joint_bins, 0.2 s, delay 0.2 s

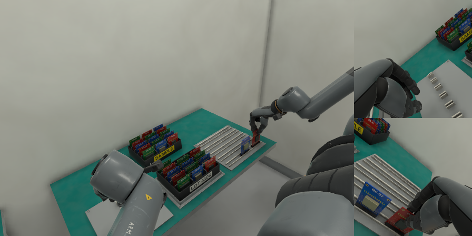R joints 85 70 -122 110 12 -27 103, 587 -195 77, 7 2 -100, 97 24 7, 0, tips 16 38 124, 24 54 125, 6 54 125, -13 40 67. L joints -51 82 25 137 36 -48 63, 436 417 177, 7 2 -100, -97 -24 -8, 10, tips 16 -34 123, 25 -60 124, 6 -60 124, -13 -40 67. Torso joints 691. Camera 1 404 643, 79 -32 -52, -42 -90 -9

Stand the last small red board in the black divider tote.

129 129 127 130 129 128 127 0 129 135 125 127 125 127 128 124 127 128 128 127 127 127 129 128 128 128 128 24 128 128 128 128 128 128 128 128 128 128 128 128 128
